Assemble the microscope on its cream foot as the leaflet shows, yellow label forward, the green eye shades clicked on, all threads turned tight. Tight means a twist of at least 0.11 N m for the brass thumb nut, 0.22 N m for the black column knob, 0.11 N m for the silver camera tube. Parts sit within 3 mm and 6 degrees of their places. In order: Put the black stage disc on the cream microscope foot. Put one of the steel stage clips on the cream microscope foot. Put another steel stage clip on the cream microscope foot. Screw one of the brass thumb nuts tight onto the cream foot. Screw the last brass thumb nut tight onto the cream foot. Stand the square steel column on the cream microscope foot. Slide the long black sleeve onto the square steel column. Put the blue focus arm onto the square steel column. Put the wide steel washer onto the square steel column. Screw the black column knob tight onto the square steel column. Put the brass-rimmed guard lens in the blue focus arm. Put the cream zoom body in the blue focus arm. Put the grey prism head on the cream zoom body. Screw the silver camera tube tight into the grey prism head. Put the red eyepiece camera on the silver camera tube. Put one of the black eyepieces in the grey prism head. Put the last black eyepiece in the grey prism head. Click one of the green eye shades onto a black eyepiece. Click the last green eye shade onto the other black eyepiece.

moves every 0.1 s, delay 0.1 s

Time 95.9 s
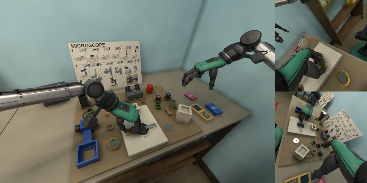C538 R574566349500600500403500523096t515488623i524606624m506606626r490540566l479539559e618547272 L497597309500600502400500502012t517465624i524438625m505440624r490457556l478459551e404540265 E486526

R496493500500499500500t500514501i500491501m500490500 Lt498496499i499502500m500501500
R489492502500497500500t500515501i500488501m500488500 Lt500501500i500499500m500499500
R482494503500495500500t499513500i500488500m500489500 Lt500501500i500499500m500498500
R473500505500493500500t499513500i500489500m500488500 L500499499t499501500i500498500m500498500
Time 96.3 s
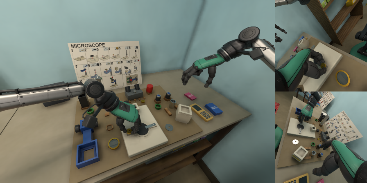C538 R570563350500600500402500521077t516503624i524594626m506595625r490540566l479539559e616548274 L497597309499600502400499502016t518468624i524437625m505438625r490457556l478459551e404539265 E486526

R467506506500492500500t500514500i500489500m500488500 L499497499t499501500i500497500m500498500
R463511507500490500500t500514500i500489500m500488500 L499491499t498506500i500495500m500495500r500501502l500501502
R462514508501490500500i500489500m500488500 L497482499500497500500t498506500i500497500m501496500r501503503l500501504
R462517508501489500500t500502500i500489500m500489500 L486471496500490500500m501497500r500502506l500501503e486483488
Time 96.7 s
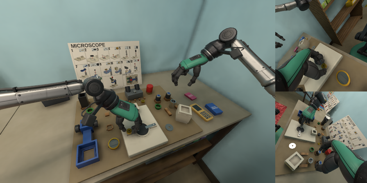C538 R556567353500600499400500508045t515520624i524579626m506580626r490540566l479539559e609551282 L497595309500600502400500502024t517472624i524432625m505434625r490458557l478459552e404539265 E486526

R463518507500490500500t500502500i500495500m500494500 L473463493499483500500t499502500r500501504l501501505e475476476
R463519506500490500500t500503499i500498499m500498499 L460461490499477500500m501499500e467477464
R463520507501489500500t501514497i499494499m500494498r500500498l500501499 L452462488499474500500t499500500r500500502l501501504e465480455
R464522507501489500500t500501500i500498500m500498500r499500500l500500501 L447465487499472500500r500500502l500500502e467484449
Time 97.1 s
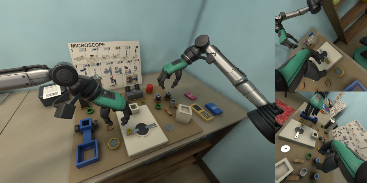C538 R541574357500600499400500493032t515524624i523572625m506571625r490540566l479539559e598555291 L484580306499600501403500475028t516475624i524432625m506432625r490460562l479461558e394530255 E486526

R464522507501490501500t501506499i500495499m500495499r500500499l500500499 L444466488499472501500r500500502e471487446
R466523506501490500500t500493502i501502501m500502501r500500501l501500501 L442470487499473501500r500500502
R467524506501490500500m500503501 L442474488499473501500r500500502
R471525505501490500500 L444483488499475501500
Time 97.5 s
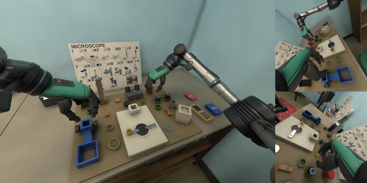C537 R526585361500600500403500477027t515526624i524569625m506569625r490540566l479539559e586558297 L461567302499600501421500439028t515475624i524432625m507432625r490460565l478461559e381526233 E486526

R475525505500491500500t500498500i500501500 L450492490499478501500
R482523503500493500500 L466502493499485501500
R487519502501495500500 L482509496499492501500
R493514501501497500500 L493508498
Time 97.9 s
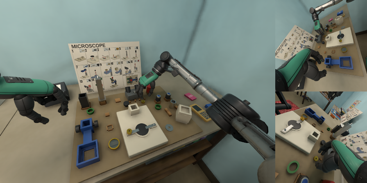C537 R516595363500600500406499466033t515523625i524571626m506571625r490540566l479539560e574560301 L443564299499600500440500420028t515475624i524432625m507432625r490460566l478461559e376530215 E486526

R497509500 L498503499500499501500
R500504499
hold
hold
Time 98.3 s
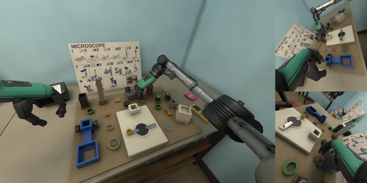C538 R515599363500600500407500464033t515523625i524571626m506571625r490540566l479539560e571561301 L442566299498600500442499419028t515475624i524432625m507432625r490460566l478461559e376531213 E486526

hold
R500500499
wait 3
R500506498500499500500
R500512498t500504500i500496500m500497500
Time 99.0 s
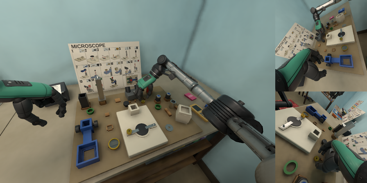C537 R515599364500600500407500464033t515523625i524571626m506571625r490540566l479539560e571561301 L442566299498600500442499419028t515475624i524432625m507432625r490460566l478461559e376531213 E486526

R500515499t500506500i500494500m500495500
R501513499i500494500m500494500
R501508499t500505500i500494500m500494500
R500503499501500500500t500504500i500494500m500494500
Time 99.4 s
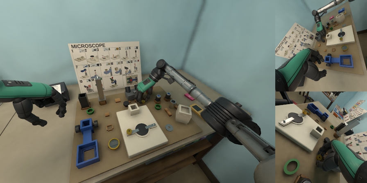C538 R515605363500600500407500463021t515528625i524564626m506565626r490540566l479539560e571563301 L442566299498600500442499419028t515475624i524432625m507432625r490460566l478461559e376531213 E486526

Rt500504500i500493500m500494500
Rt499500500i500498500m500494500
Rt500504499i499497499m500498499
Rt501510497i499495498m500497498r500500498l500500499
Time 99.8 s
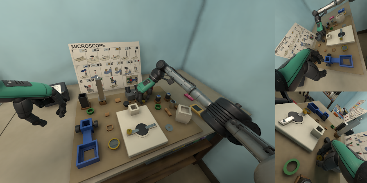C537 R514605364500600501407500463016t515529625i524560626m506560626r490540566l479539560e571563301 L442566299498600500442499419028t515475624i524432625m507432625r490460566l478461559e376531214 E486526

Rt501515496i499494498m500496497r500500497l500500497
R501498498t501515495i499493497m499494497r500500497
R501491498t501514496r500500497l501500497
R501483495r500500497
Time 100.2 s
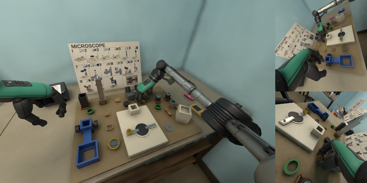C538 R515605363500600501407500463014t515531624i524560625m506561625r490540563l479539557e571563301 L442566299498600500442499419028t515475624i524432625m507432625r490460566l478461559e376531213 E486526

R503474484i498493498r500500497l501501498e518496497
R507469470t501509498i499495499m500496498r500500497l500500498e531500492
R511471456m500495498l500500498e540504485 L501499498
R513476445499500501500t502511497i499494498r500501497l500500498e544505478
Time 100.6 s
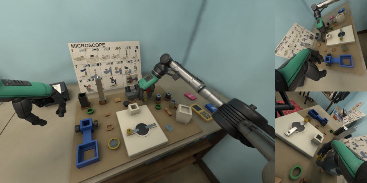C538 R516595357500600501407500463014t515531624i524560626m506561625r490540560l479540554e579562299 L442566298498600500442499419028t515475624i524432625m507432625r490460566l478461559e376531213 E486526

R514483439t502513496i498493498m500494498l500501498
R515489439t502514496
R513501444r500501499l500501499
R511510453t501513496m500494497l500501499
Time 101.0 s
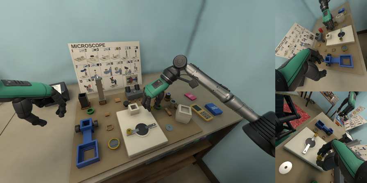C538 R522588334500600502407500463014t515531624i524560626m506561626r490541557l479540552e598564288 L442566298498600500442499419028t515475624i524432625m507432625r490460566l478461559e376531213 E486526

R507515469i499492497r499501499
R504514484
R501509494
Rt501509498i499495499m500496499r500501499l500501500
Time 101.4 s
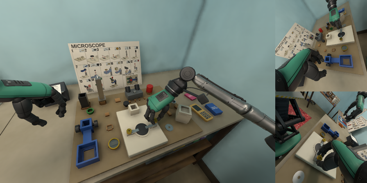C538 R525593319500600501407500463014t515531624i524559625m506561625r490542556l478541551e608564279 L442566298498600500442499419028t515475624i524432625m507432625r490460566l478461559e376531213 E486526

Ri499496499
Rm500496498
Ri499495498
hold
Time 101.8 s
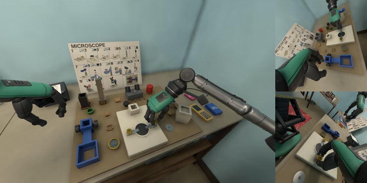C538 R525594319499600500407500463014t515531625i524560626m506561625r490543556l478542551e608564278 L442566298498600500442499419028t515475624i524432625m507432625r490460566l478461559e376531213 E486526

hold
R500501499
R499503499499500500500
R499505499498500499500
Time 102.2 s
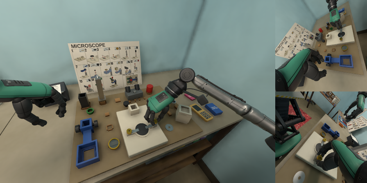C538 R525594319499600500407500463014t515531625i524559625m506561625r490543556l478542551e608564278 L442566298498600500442499419028t515475624i524432625m507432625r490460566l478461559e376531213 E486526

R499505499
R500505499500500500500
R500504499
R501503499
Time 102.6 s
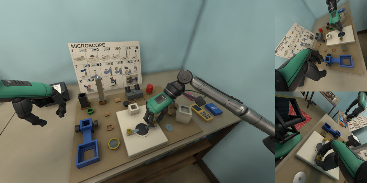C538 R524596319500600499407500463014t515531625i524559625m506561625r490543556l478542551e607565279 L442566298498600500442499419028t515475624i524432625m507432625r490460566l478461559e376531213 E486526

R500502499
hold
Rt502510497
R500500499t502512496i499494498m500495498
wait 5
R501499500501506500500t501510498i498495499m500496499
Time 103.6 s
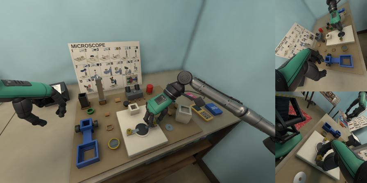C538 R524597319500600499407499463014t516531624i524559625m506561625r490543556l478542551e607565278 L442566298498600500442499419028t515475624i524432625m507432625r490460566l478461559e376531213 E486526

R501499500502513500500
R501499499502522500500t501510497m499495498
R501500499501530500500t501508498i499495498m499496498
R501500500500529500500t500503499i500498499m500498499
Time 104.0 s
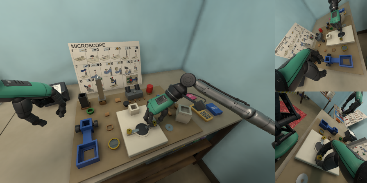C538 R524597319500600500402500480014t515531624i524560626m507561626r490543556l478542551e611563275 L442566298498600500442499419028t515475624i524432625m507432625r490460566l478461559e376531213 E486526

R501500500500523500500t500499500i500501500m501501500
R501500500501513500500t500498500i500501500m501501500
R502500499501504500500t500498500i500502500m500502500
R508500499500498500500t500497500i500502500m500502500
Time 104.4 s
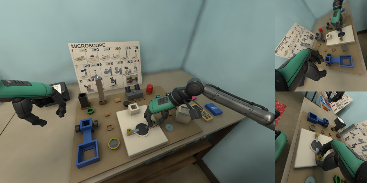C538 R524597319500600500401500513017t515530624i524562626m507563626r490543556l478542551e616559270 L442566298498600500442499419028t515475624i524432625m507432625r490460566l478461559e376531213 E486526

R513500500500495500500i500503500m500503500
R506500511500493500500
R495501520500493500500i499497499
R486501510500493500500i498494498
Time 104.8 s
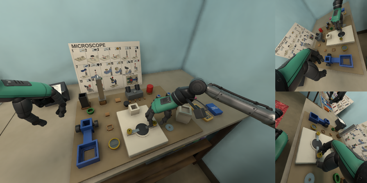C537 R527597321500600501400500508028t515527624i525571627m507569626r490543556l478542551e617558270 L442566298498600500442499419028t515475624i524432625m507432625r490460566l478461559e376531214 E486526

R483500491500493500500r500500501
R492499473501493500500i500501500r500499502l500500503
R504499467501493500500i500501500r500498506l500499504
R514499479500493500500t504504500m499499500
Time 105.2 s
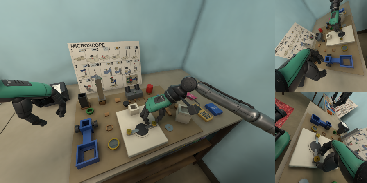C538 R522597319500600501400500498027t512524625i524566625m507567626r490542557l478542552e612562273 L442566298498600500442499419028t515475624i524432625m507432625r490460566l478461559e376531213 E486526

R518499500499493500500r500499504
R512500520499493500500r500499503l501498503
R500501531500493500500r500500502
R489501525500493499500m499493498r500500502l501499503
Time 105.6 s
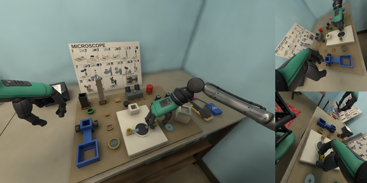C537 R527597318499600501401499487026t515528625i524566625m507572627r490540563l478541556e615561272 L442566298498600500442499419028t515475624i524432625m507432625r490460566l478461559e376531214 E486526

R482500510500493499500i499495499m500495498
R487500487500493500500i499495500m500499500r500500501e492503507
R497500471501493500500i500499500r500500501l500500501
R511499471501493500500m500501500
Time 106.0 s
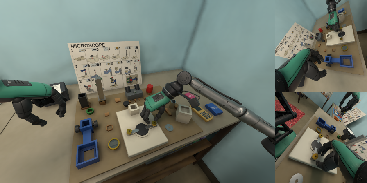C538 R522597322500600500403500477023t515528625i524566625m506565625r490540565l479540558e607566278 L442566298498600500442499419028t515475624i524432625m507432625r490460566l478461559e376531213 E486526

R519499480499493500500
R516499504500494500500t502504499
R507500523500493500500t500501500
R492501528499493500500
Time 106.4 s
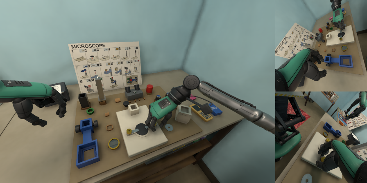C537 R527597316500600501405500467023t515528624i524566625m506567625r490540565l478539559e612563274 L442566299498600500442499419028t515475624i524432625m507432625r490460566l478461559e375531214 E486526

R482501524500493499500m499493498
R482500505501493499500
R489500484500493500500i499496500m500499500
R505499472500494500500i500499500
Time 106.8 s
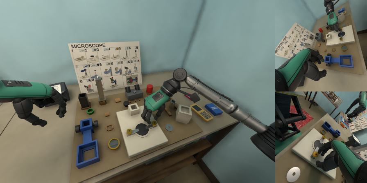C538 R522597323500600500410500457023t515528625i524567625m506566625r490540565l478539559e602567282 L442566298498600500442499419028t515475624i524432625m507432625r490460566l478461559e376531213 E486526

R518499473501494500500
R521500487500493500500t505504499
R516500507499493500500
R501500523499493500500r500500501
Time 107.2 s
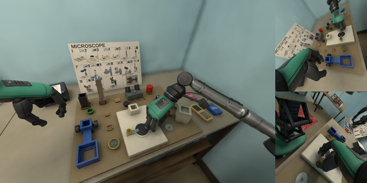C537 R526597315500600501414501449023t515527625i524566625m506566625r490540565l478539559e607566278 L442566298498600500442499419028t515475624i524432625m507432625r490460566l478461559e375531214 E486526

R485500528500493500500
R478500518501493499500
R480500501501493500500m500496499
R494500482500493500500i499496499m500499500e500499501
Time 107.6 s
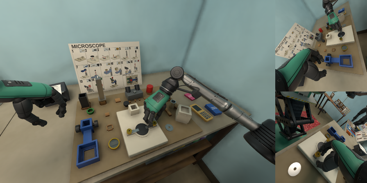C537 R523597324500600500420500440025t515528624i525569626m506567625r490540566l478539559e598569285 L442566298498600500442499419028t515475624i524432625m507432625r490460566l478461559e376531213 E486526

R510499472500494500500
R522499479500494500500i499500500
R524500491500493500500i500501500
R512500510500493500500
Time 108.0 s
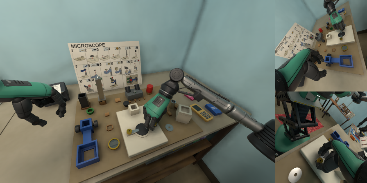C538 R525597316500600501426500432026t513524624i523565625m506566625r490540566l478539559e602567283 L442566298498600500442499419028t515475624i524432625m507432625r490460566l478461559e376531213 E486526

R496500523499493500500
R479500522500493500500
R473500513501493499500m499494498
R481500495501493499500i499495499
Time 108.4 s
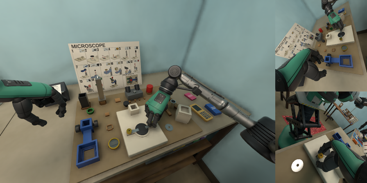C537 R526597321499600500433499426027t515528624i524568625m507572627r490540566l478539559e596568287 L442566298498600500442499419028t515475624i524432625m507432625r490460566l478461559e375531214 E486526

R497500480500493500500
R516500476500494501500i500499500
R527499483500494500500
R524500498499493500500e512490496
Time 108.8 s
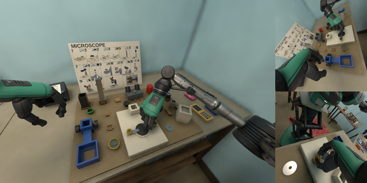C538 R523597317499600501442501419027t510524624i524566625m506566625r490540566l478539559e595569287 L442566298498600500442499419028t515475624i524432625m507432625r490460566l478461559e376531213 E486526

R511500513500493500500t504505500e498487508
R491500521500493500500t501501500e482487519
R475500518500493499500e471492524
R473500506501493499500t499499500e474497518
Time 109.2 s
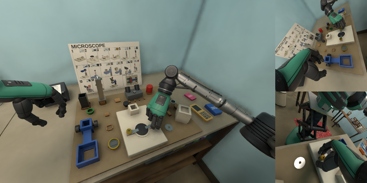C537 R527598321499600500451500413025t516528624i524566625m507571626r490540566l478539559e595565290 L442566299498600500442499419028t515475624i524432625m507432625r490460566l478461559e375531214 E486526

R481500491501493500500e488497508
R502499481500493501500e508492498
R521499479500494500500e521492491
R529500490500494500500e519494490
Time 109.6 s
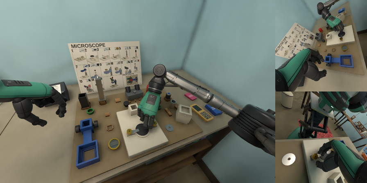C538 R520598319500600500460500408023t515527624i524566625m506566625r490540566l478539559e591562293 L442566298498600500442499419028t515475624i524432625m507432625r490460566l478461559e376531213 E486526

R525501503499493500500t505505500e509492497
R506500515499493500500t503506499e491491509
R486500519500493500500t501502500e476492518
R472499511500493500500e472492519
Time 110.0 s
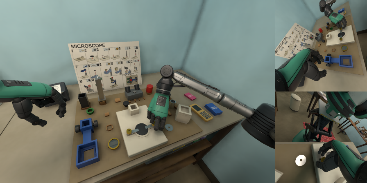C537 R528598320500600500469500405023t515527624i524566625m506566625r490540566l478539559e595559292 L442566298498600500442499419028t515475624i524432625m507432625r490460566l478461559e375531214 E486526

R470500499501494500500e475496515
R485500487501494500500
R505500481501493500500
R524499486500493500500e519491492
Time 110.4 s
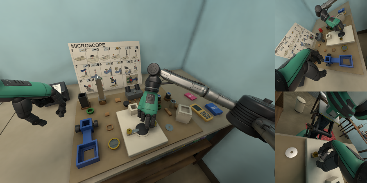C538 R519598320500600500479500402023t515528624i524566625m506566625r490540566l478539559e588557297 L442566298498600500442499419028t515475624i524432625m507432625r490460566l478461559e376531213 E486526

R532499496500493500500e519486493
R523500509499493500500e506487500
R504500516499493500500t504505499e488489509
R481499514500493500500t501501499e474488516
